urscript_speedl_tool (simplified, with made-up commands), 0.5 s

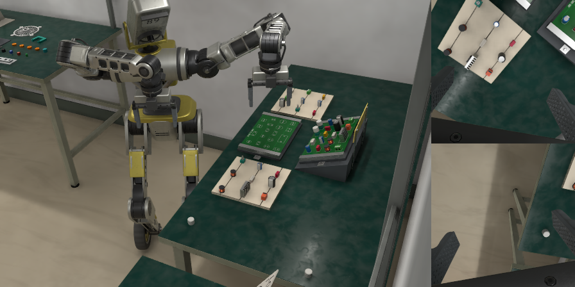R -240 880 1345, 0 100 0, 100 0 -3, 110. L 134 830 1366, 0 100 0, 100 0 -3, 110. Base. Camera 1936, -3 59 81, 100 5 0

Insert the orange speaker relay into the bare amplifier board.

right: speedl(in_tool([0.000, 0.000, 0.000, 0.00, 0.00, 0.00]), a=5)
right: rq_move(0)
left: speedl(in_tool([0.000, 0.000, 0.000, 0.00, 0.00, 0.00]), a=5)
left: rq_move(0)
set_base([0.052, 0.007, 0.533])
